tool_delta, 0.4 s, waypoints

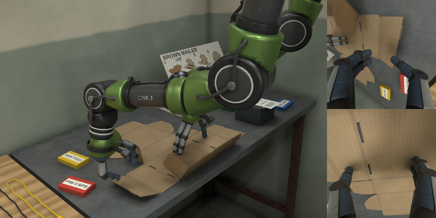R 71 559 1061, -7 100 5, -68 -1 -73, 126, tips 0 -75 145, 12 75 147, -12 74 146. L -137 498 811, 28 87 41, -63 49 -61, 42, tips 0 30 145, 12 -30 147, -12 -30 147. Base. Camera 575, -2 38 93, 100 5 0

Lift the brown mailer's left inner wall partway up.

R503498510501500500492t500510504i500483505m500499500 L503515541500499501502t500501500i500500500m500500500 B500500500
